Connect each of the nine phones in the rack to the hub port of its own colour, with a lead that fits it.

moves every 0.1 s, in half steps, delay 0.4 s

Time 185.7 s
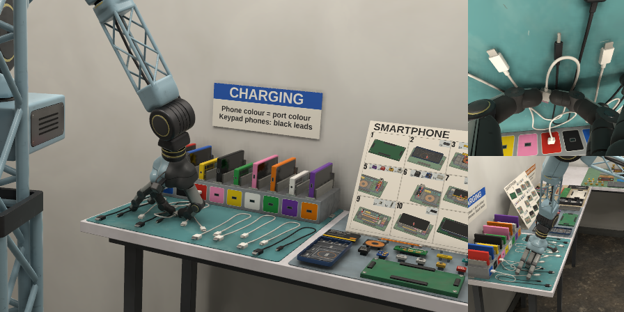C511 R472620655504594534411488543009t500483658i530612666m500515661r470597677e409458627

Rm500491496
Rt500505498i500506496
Ri500506495r500503498
R498508500i500505496r500505497
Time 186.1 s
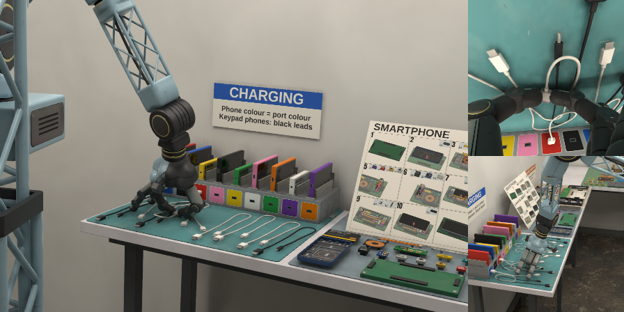C511 R472621655504594534411488543009t500483657i530612666m500515661r470597677e409458627

Ri500505496r500506497
hold
hold
hold
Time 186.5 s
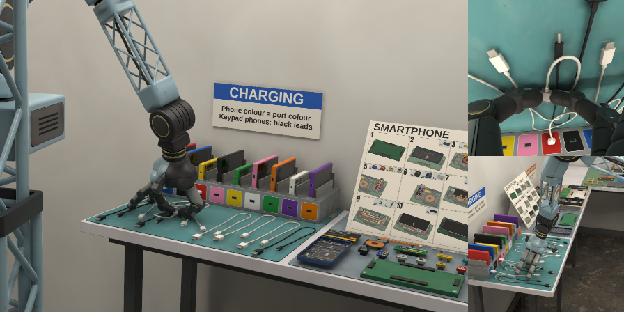C511 R472621655504594534411488543009t500483657i530620660m500515661r470600675e408458627

R500506500t500496501m500503499r500519485
R500504500t500495501m500504499
Rt500494501m500505499r500516487
R500502500t500494502m500503500
R502500500503500504500m500500501
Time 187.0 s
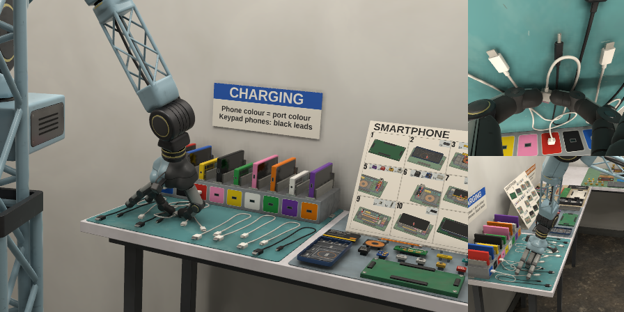C511 R472621655504594534411488543009t500483657i530624657m500515661r470606672e408458627

R504498499504500507500t500495503
R504498499504498511500
R506498499505498513500t500496503m500499500
R506498499507498513500
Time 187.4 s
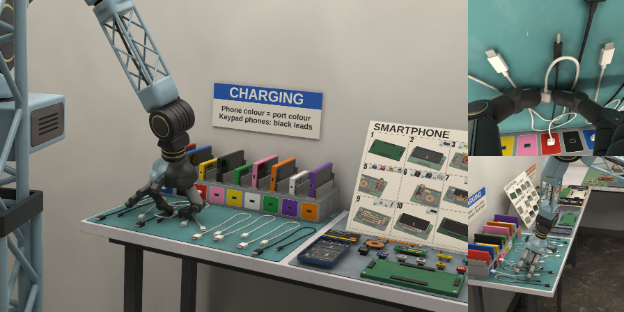C511 R471621656504594534411488543016t500481656i530624657m500520659r470624658e408458627

R504498499506498509500
R502500500
hold
R502502500500500502500t500498501
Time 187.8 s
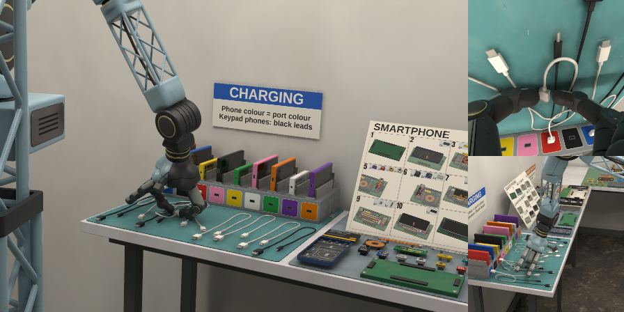C511 R472620656496593538412479542017t500478658i530624657m500519660r470624657e416457626

Rt500499501
hold
hold
Rt500499501
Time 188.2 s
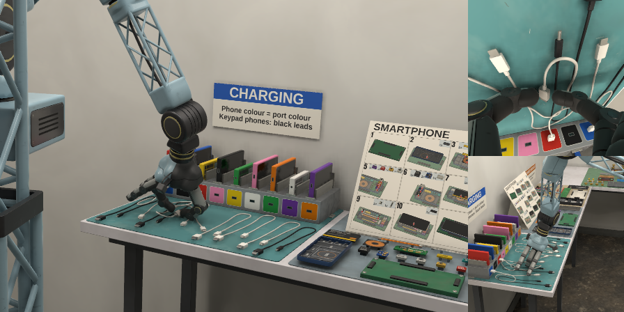C511 R472620655494592539412476541018t500478658i530624657m500519660r470624657e418457626

hold
Rt500500501
hold
hold
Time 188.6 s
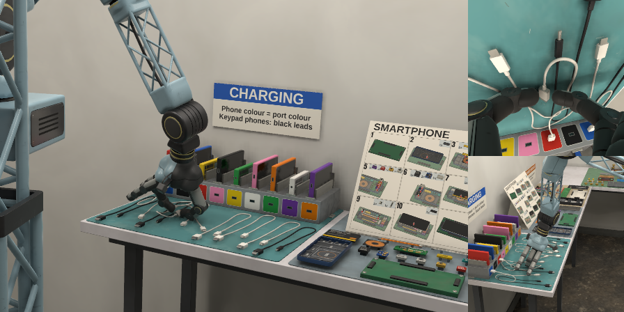C511 R472620655493592539412476541017t500478658i530624657m500519660r470624657e418457625

R502498500500496498500
R502496500497494496500t500499500
R502492500497498495500
R504488499496500493500t500500499
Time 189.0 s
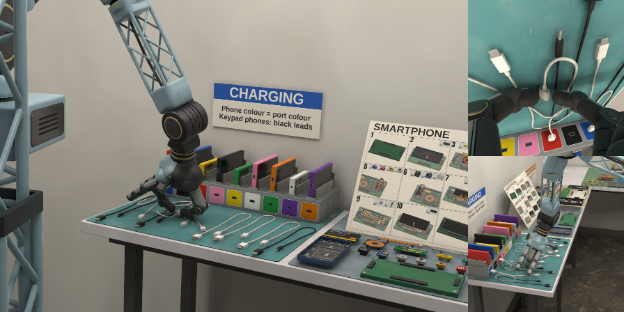C511 R472620655493592539412476541017t500479659i530624657m500519660r470624657e418457625

R505488497496500493500t500501499
R508492498496500493500
R510496498498500492500
R508500498499500494500
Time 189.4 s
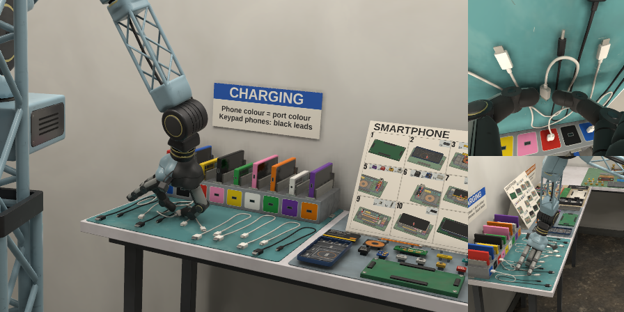C511 R472618655495593538411479540017t500478659i530624657m500519660r470624657e415456625

R504504497
R500506500
R498504500
R496506501
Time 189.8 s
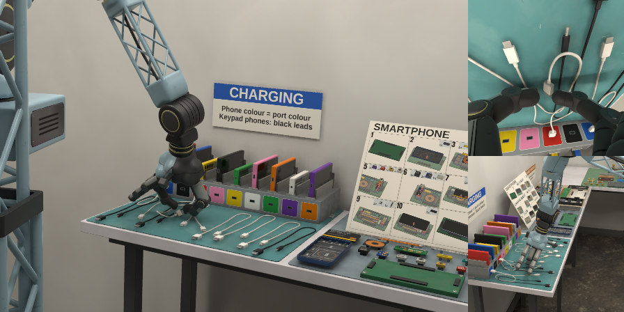C511 R474617655500593536409485540017t500479658i530624657m500519660r470624657e413455625

R494508501
R496508501
R496508501
R498508502
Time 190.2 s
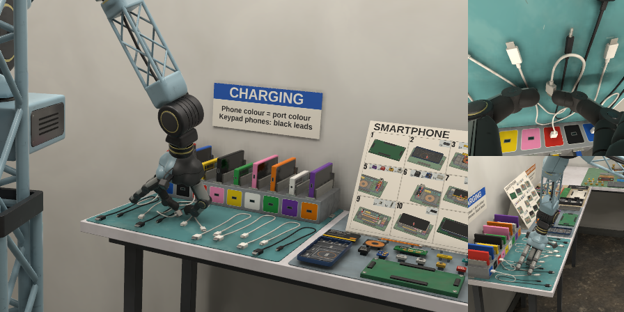C511 R474618654501593535409486540016t500479658i530624657m500518660r470624657e413456626

R496504503
R498502500
hold
hold
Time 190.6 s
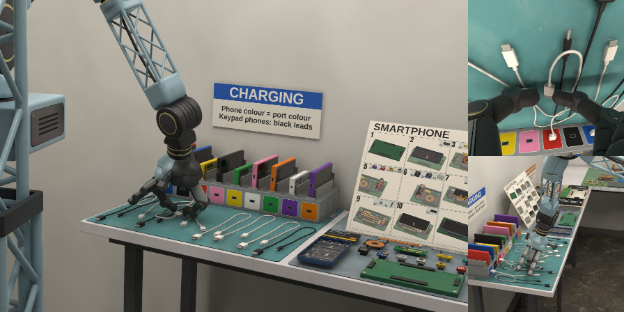C511 R473619655501594535409486540017t500479658i530624657m500519660r470624657e412457626

hold
hold
hold
hold
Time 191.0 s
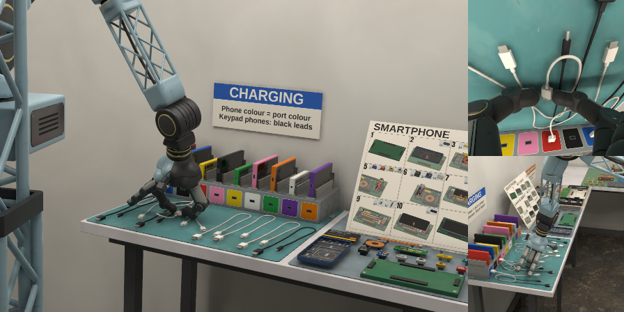C511 R473620655501594535409486540016t500479658i530624657m500518660r470624657e412457626

hold
hold
hold
hold
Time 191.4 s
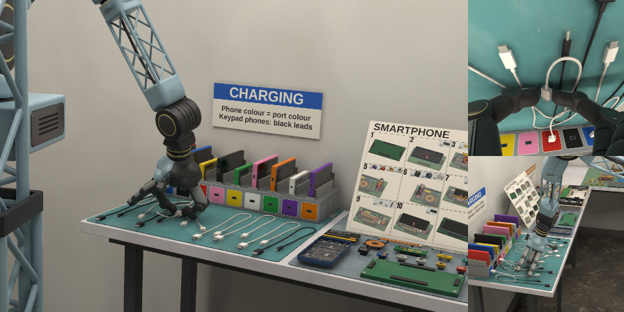C511 R473620655501594535409486540016t500479658i530624657m500518660r470624657e412457626

hold
hold
hold
hold
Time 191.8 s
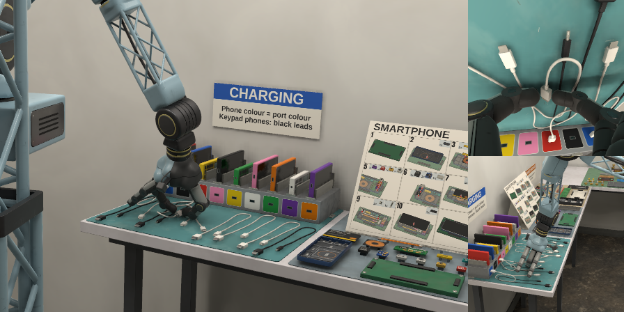C511 R473620655501594535409486540016t500479658i530624657m500518660r470624657e412457626

hold
R500502500500500502500
R498502500501500506500
R498500500504502507500
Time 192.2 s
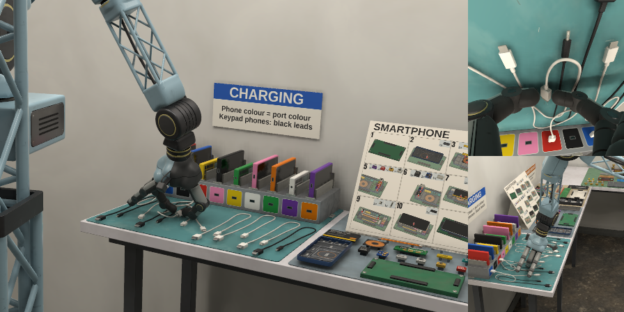C511 R473620655501594535409486540016t500479658i530624657m500518660r470624657e412457626

R500500498504502509500
R500502498504500507500
R498502498503500505500
R498502498501500504500
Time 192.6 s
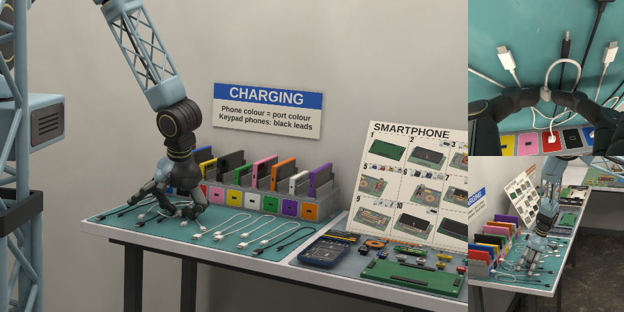C511 R473620655499593536410483540016t500479658i530624657m500518660r470624657e414457626

hold
hold
Rt500502500m500498500
Rt500505500m500495500
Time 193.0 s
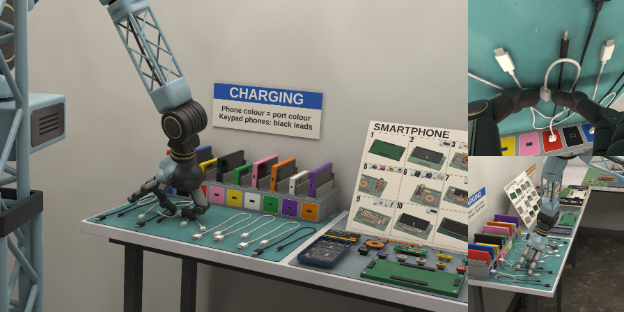C511 R473620655495592538411478540016t500479658i530624657m500518660r470624657e417457626

Rm500495500
Rm500495500
Rt500499500m500499500
Rt500502498i500498501m500495497r500498502
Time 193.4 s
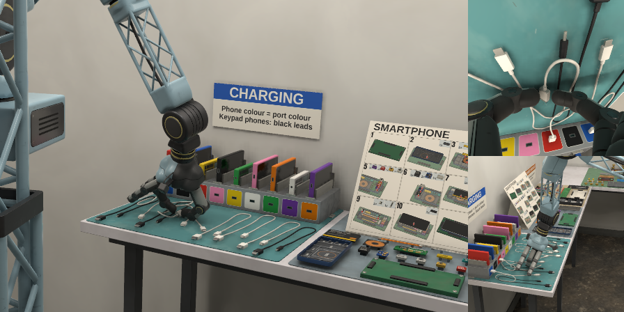C511 R473620655494592538411478540014t500480658i530624657m500517660r470624657e418457626

Rt500506497i500493506m500491495r500493506
Rt500508496i500492506m500488494
Ri500492506m500490495r500492506
Rt500508496i500492506r500492506
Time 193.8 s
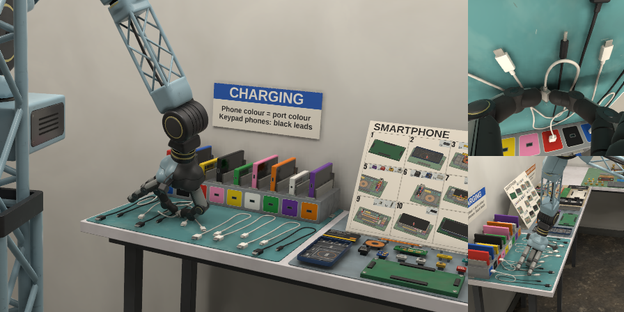C511 R473620655494592538411478540009t500481658i530624658m500514660r470624657e418457626

Ri500492505m500493497r500492506
Ri500492505r500492505
Rt500507496i500492505m500492497r500492505
Ri500492505r500492505
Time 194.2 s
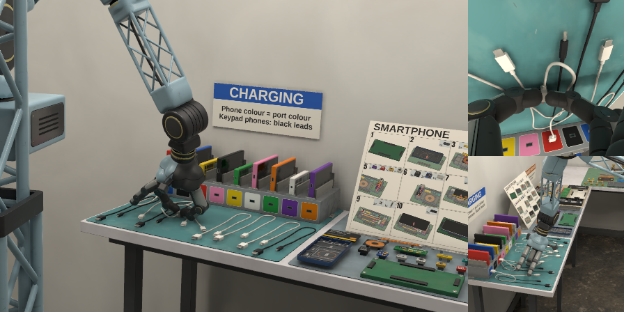C511 R473620655494592538411478540003t500483658i530615664m500509657r470616664e418457626

Ri500492504r500492505
Rt500507497i500492504r500492504
Ri500493504r500495502
hold
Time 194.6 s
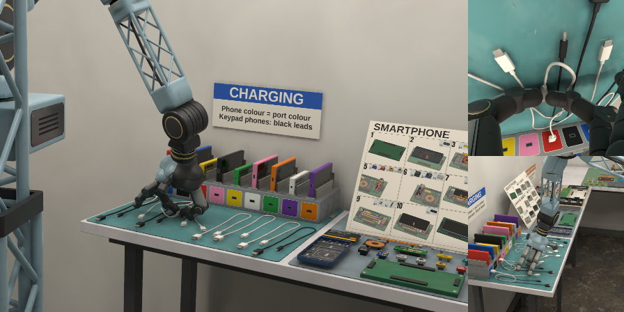C511 R473620655494592538411478540003t500483657i530606670m500509657r470607670e418457626

Rt500507497i500497502m500491496r500496501
hold
hold
hold
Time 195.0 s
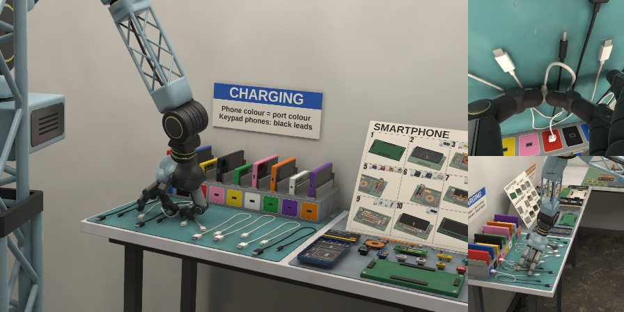C511 R473620655494592538411478540002t500484657i530596676m500509658r470598675e418457625

hold
hold
hold
hold
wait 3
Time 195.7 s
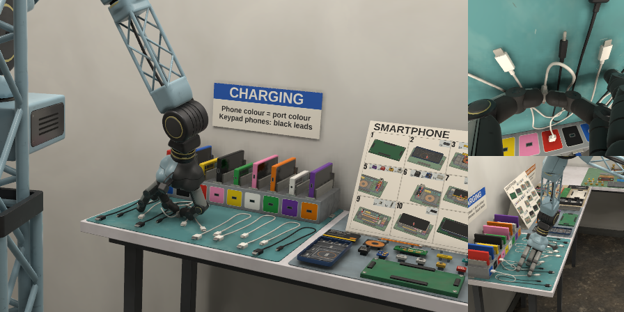C511 R473620655494592538411478540002t500484657i530595676m500510658r470594676e418457625

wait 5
R502502500
R504500499
R507500496
R511502494
R513504493
R511504494
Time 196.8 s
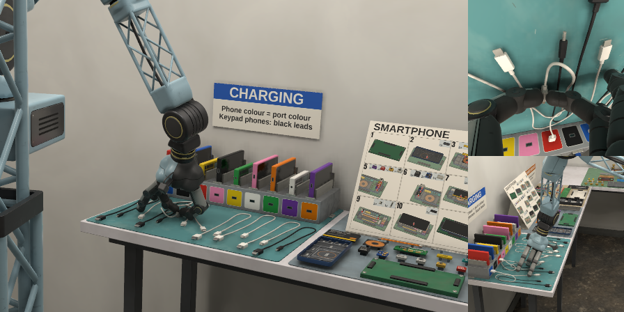C511 R473620655494592538411478540002t500485657i530595676m500510658r470594676e418457625

R507504496
hold
hold
R500504500
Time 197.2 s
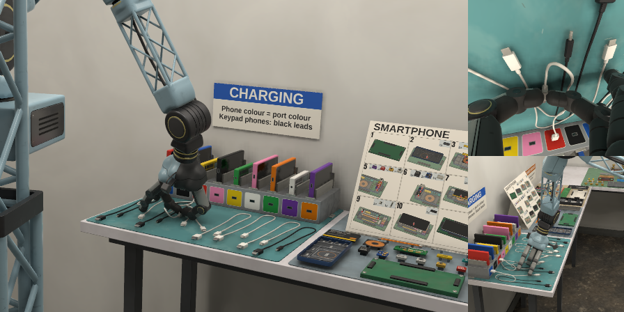C511 R475619654494592538411477540002t500485657i530595676m500510659r470594676e420457625

hold
hold
hold
hold
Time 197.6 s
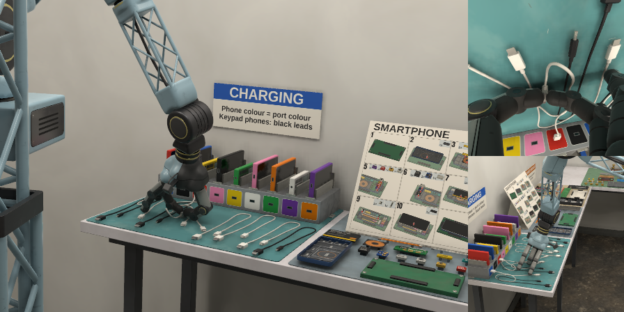C511 R475620654494592538411477540002t500485657i530595676m500510659r470594676e420457625

hold
Rt500506497m500490495r500501500
R498506500t500504498i500508496m500494497r500508497
Rt500499500i500517491m500501500r500520489
R496504501t500496501i500528482m500507501r500522487
R496504501t500495501m500507501r500519487
Rt500495501i500513489m500507501r500513490
Rt500496501m500503501r500508493
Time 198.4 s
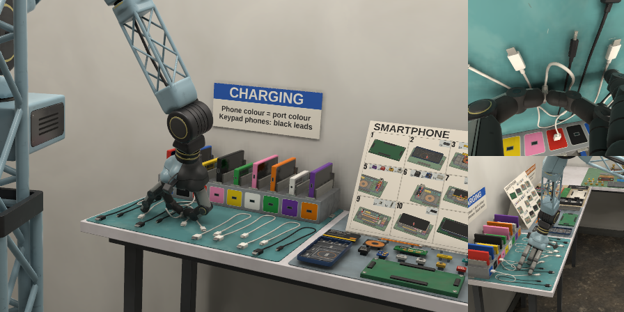C511 R475620654494592538411477540002t500485657i530599675m500510659r470599674e420457625

Rt500496501i500504496m500501500
Rt500496502i500503497m500499500
Rt500495502i500503497
hold
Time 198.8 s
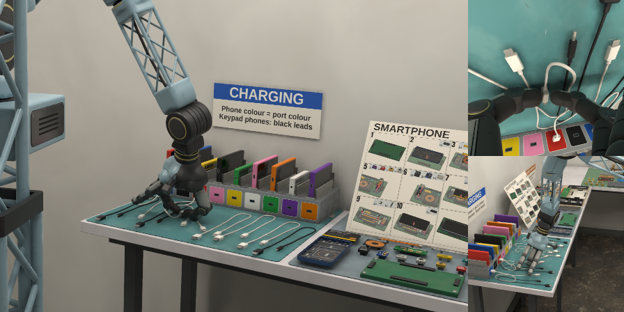C511 R475620654494592538411478540011t500482657i530622660m500517660r470620661e419458625

Ri500503497
Rt500496502i500503497
Rt500496503i500503497
Ri500503497
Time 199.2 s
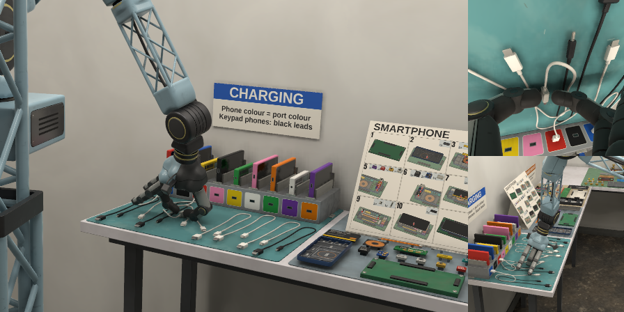C511 R475620654494592538411478540013t500481657i530620661m500517660r470625657e419458625

Ri500503497
Rt500496503
Ri500505496
Rt500495503
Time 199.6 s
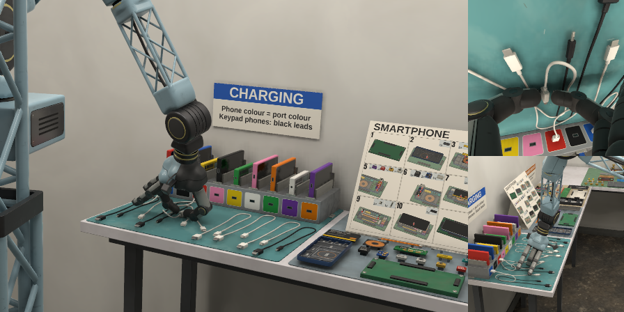C511 R475620654494592538411478540013t500481657i530617663m500517660r470625657e419457625

Ri500505496
Ri500505496
Ri500504496
R502500500500502500500e493506504
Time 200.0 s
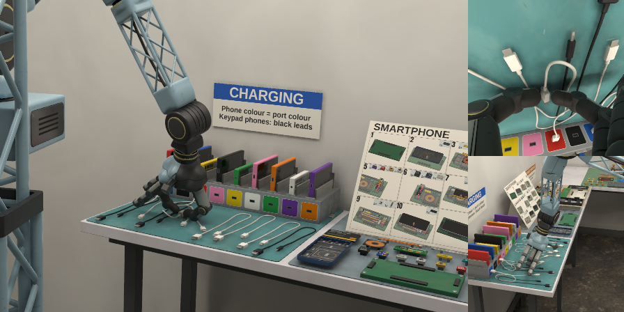C511 R475620654494592538411478540013t500481658i530617663m500517660r470625657e419457625

R502494502499502496500i500504496e480498502
R501488504496502491500e473490500
R503482504496502489500e469482496
R501482504496502491500t500502499
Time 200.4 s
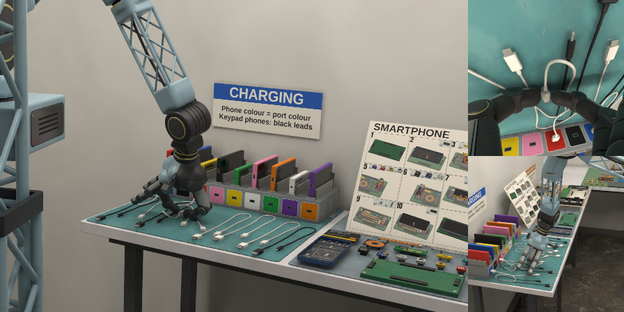C511 R475620654494592538411478540013t500481658i530621660m500517660r470625657e418458626

R499486504496502493500t500503498
R499492504t500504498
hold
hold
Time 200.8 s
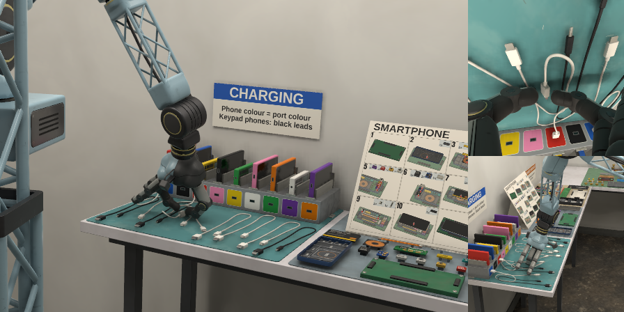C511 R475617654501593536411484542017t500477660i530621660m500517660r470625657e413455625

R500500500497502496500i500503497m500499500
R498500500496500493500t500504499m500496500
R498502500t500505499m500495500
R500504498500500498500t500505500i500504496m500495500
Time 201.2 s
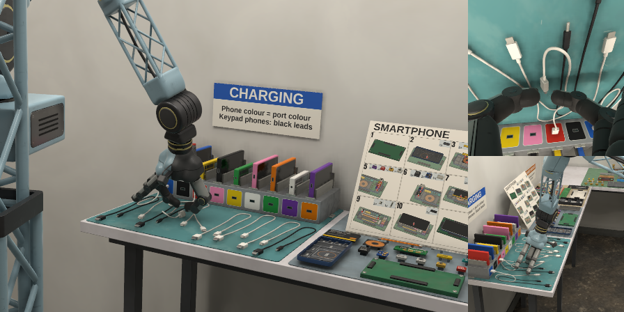C511 R475616655503594535411487543014t500480658i530621660m500517660r470625657e411454625

R502504500t500504500m500495500
R500504500t500504500m500495500
R500504500t500504500m500495500
R500504500t500504500
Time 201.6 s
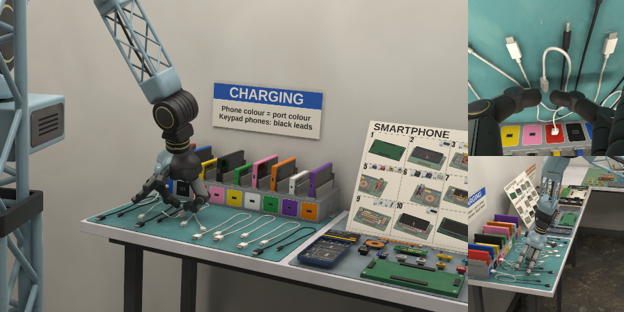C511 R475616655506594533410491543007t500483658i530620661m500513660r470625657e408454625

Rt500501500m500499500
Rt500501498i500503497m500497498r500497503
Rt500508494i500501499m500485491r500495504
Rt500516489i500498501m500475482r500493506
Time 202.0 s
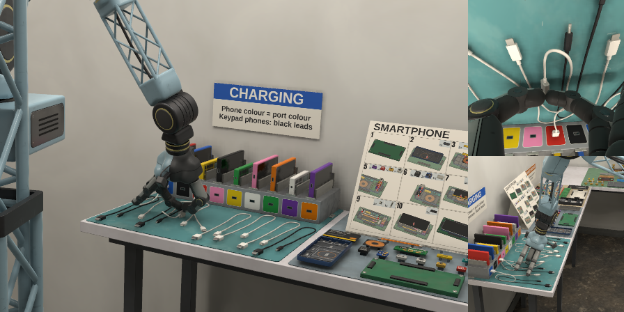C511 R475617655506594533410491543000t500487658i530620661m500509660r470625657e408455626

Ri500496503r500492506
R498500500i500496503m500477483r500492506
R498502500t500515490i500498501m500476483r500492506
R496504501m500475482r500492505
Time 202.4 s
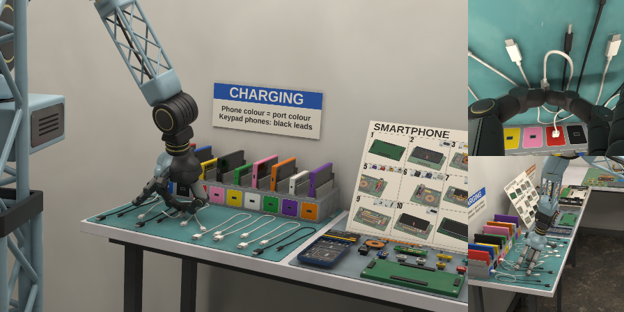C511 R475617655506594533410491543000t500488657i530618663m500506659r470621660e408455626

R495504503t500516490i500501499r500492505
R495504503t500515490i500502498r500492505
R496504503t500516490i500503498r500492505
R496504501t500516489m500474481r500492504
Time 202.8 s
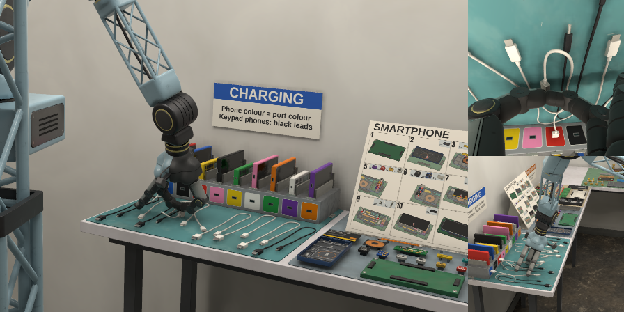C511 R475618655506594533410491543000t500489656i530609670m500506658r470612667e408455626

R496504501r500494503
Rt500517489m500473480r500496502
R498502500t500516489i500503498m500474481r500497502
R498504500t500517489i500502499m500473480r500497501
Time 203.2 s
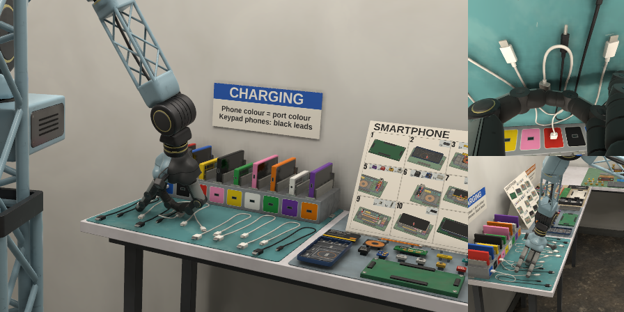C511 R474618656506594533410491543000t500490657i530605672m500506659r470602673e407456626

Rt500518488m500472478
hold
hold
Rt500515489i500502499m500475481r500503499
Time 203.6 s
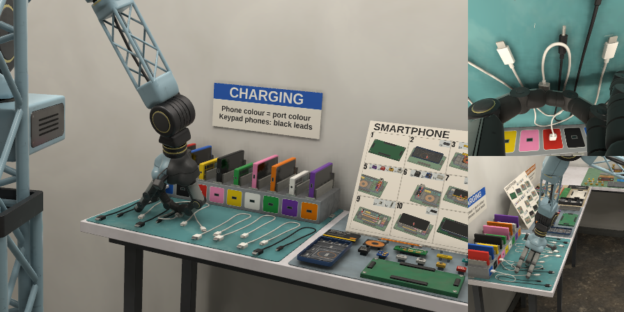C511 R473619656506594533410491543000t500490656i530606671m500506658r470597675e407457627

R500500500t500504495i500506496m500490491r500513494
Rt500491501i500512490m500508500r500522487
Rt500486502i500510492m500516502r500521486
Ri500508493r500516489
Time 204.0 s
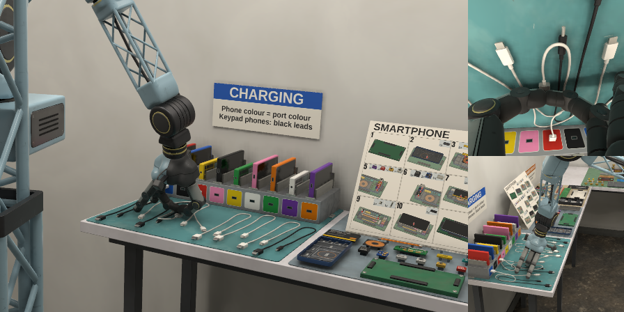C511 R473619656506594533410491543000t500490656i530608670m500506658r470595676e407457627

Ri500507494r500511492
Rt500494502i500506495m500503501
Rt500498501
R500498500t500501500r500501499
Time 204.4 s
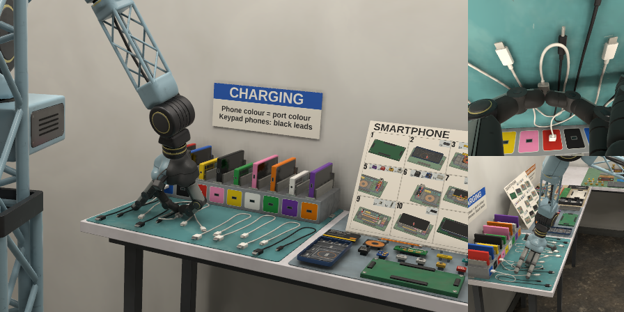C511 R473619656506594533410491543010t500482656i530614666m500515659r470616663e407456627

Ri500505496m500499500
R500496500i500505496
R500496498500500502500t500502500i500505496
R501498496503500505500t500501500i500505495m500499500
